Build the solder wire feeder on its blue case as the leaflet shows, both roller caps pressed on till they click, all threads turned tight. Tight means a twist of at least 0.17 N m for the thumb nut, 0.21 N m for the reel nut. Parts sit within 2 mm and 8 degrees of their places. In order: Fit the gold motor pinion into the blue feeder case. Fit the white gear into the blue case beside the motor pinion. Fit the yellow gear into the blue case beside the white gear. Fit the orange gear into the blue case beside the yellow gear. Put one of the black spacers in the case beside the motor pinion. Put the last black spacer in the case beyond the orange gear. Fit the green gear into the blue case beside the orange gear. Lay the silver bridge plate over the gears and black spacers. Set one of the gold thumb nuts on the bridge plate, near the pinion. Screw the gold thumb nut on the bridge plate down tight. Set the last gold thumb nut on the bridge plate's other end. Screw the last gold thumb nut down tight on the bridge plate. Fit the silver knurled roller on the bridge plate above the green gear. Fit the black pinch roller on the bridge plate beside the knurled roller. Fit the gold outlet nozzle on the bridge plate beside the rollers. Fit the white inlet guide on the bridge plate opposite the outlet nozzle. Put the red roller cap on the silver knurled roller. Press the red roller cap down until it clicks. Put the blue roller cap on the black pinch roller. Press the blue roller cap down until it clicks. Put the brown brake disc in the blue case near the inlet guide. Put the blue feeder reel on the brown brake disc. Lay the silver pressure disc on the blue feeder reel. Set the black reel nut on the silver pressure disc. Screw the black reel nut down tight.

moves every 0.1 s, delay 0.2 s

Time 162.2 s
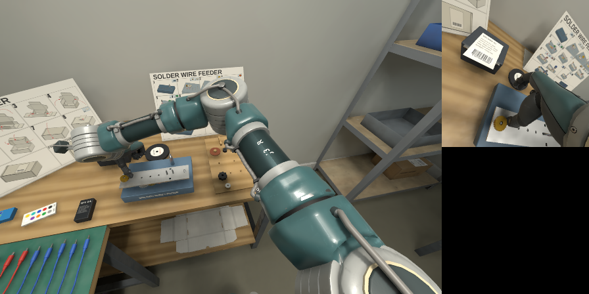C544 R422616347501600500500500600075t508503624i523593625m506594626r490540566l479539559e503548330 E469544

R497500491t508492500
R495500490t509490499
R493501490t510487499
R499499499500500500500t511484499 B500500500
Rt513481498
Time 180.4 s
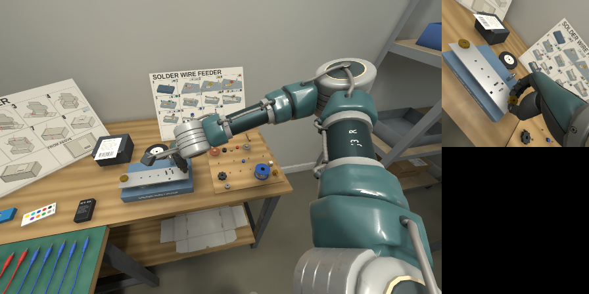C544 R467613342500600500450500586016t515530624i524560625m507562625r490543556l478542551e559539330 E469544

R500502499
R500503499
hold
R499502499
R499502499t502516495i499493498m499493497
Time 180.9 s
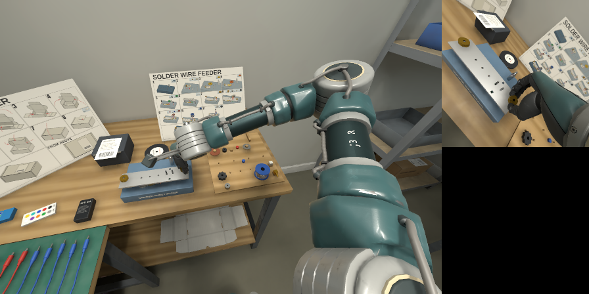C544 R467614342500600500450500586016t515530624i524560625m507562625r490543556l478542551e559540330 E469544

R500502499
hold
hold
R500500499500523500500e479497505
R500501499500545500500
R499501499500554500500e449500510
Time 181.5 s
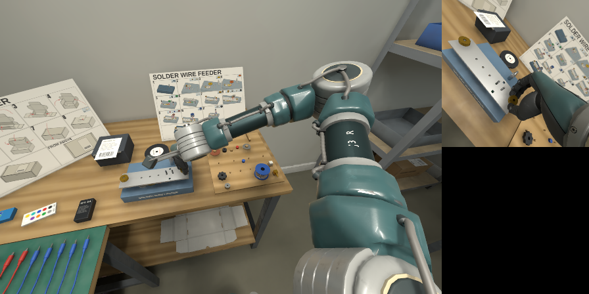C544 R467615342500600500450500586016t515530624i524560625m506561624r490543556l478542551e559540331 E469544

R499500498500554500500
R500500498500554499500e451505504
R500501498500551499500
R500500497500532499500
R500500497500512500500
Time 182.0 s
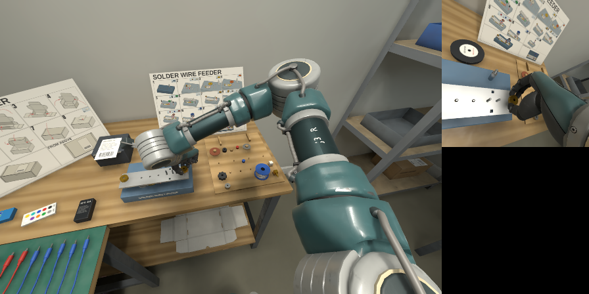C544 R467615342499600500538500592015t515530624i524560625m506562625r490543556l478542551e535541335 E469544

hold
hold
Rt501511497i499495498m500494498
Rt500504499i500498499m500498499
Rt500499500i500501500m500501500
Rt500499500m500501500
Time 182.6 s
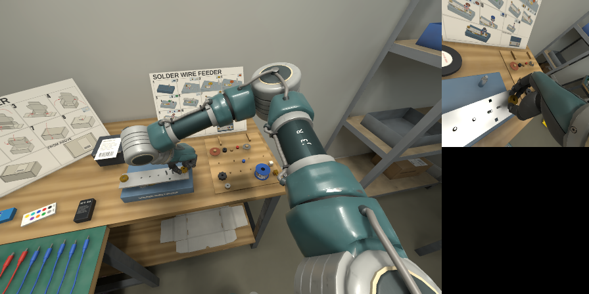C544 R468615342500600501563500577017t515530624i525561625m506563625r490543556l478542551e529543335 E469544

Rt500498500i499501500m500501500
Rt500497500i500502500m500502500
Rt500494500i500507500m500506500r500499501l500499501
Rt500489500i500515499m500511500r500497503l501498503
Rt500485500i499518499m500515500r500498506l501498505
Rt500483501i499517500m500517500
Rt500482500i500516500m500517500r500500503
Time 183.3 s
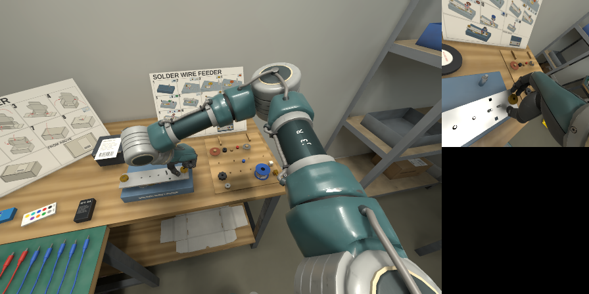C544 R468615341500600500563500578038t515520624i524574625m506573625r490540558l479540553e529543335 E469544

Rt500488500r500500502l500500502
Rm500506500r500500502
Rr500500502l500500502
Rr500500502l500500502
Rr500500502
hold
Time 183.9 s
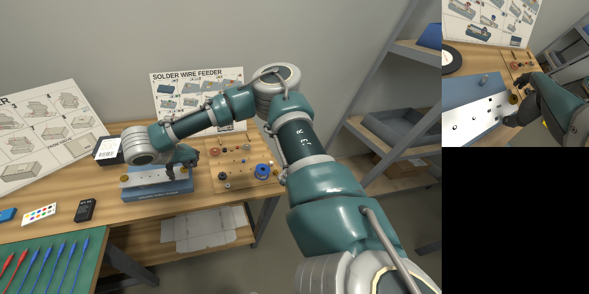C544 R468615342500600500563500578078t515500624i524593625m506593625r490540564l478539558e529543335 E469544

R500499498
R500499497500497500500
R500499498500483500500
R500499499500467500500e524493499
R501499499500459500500
R500499499500458500500
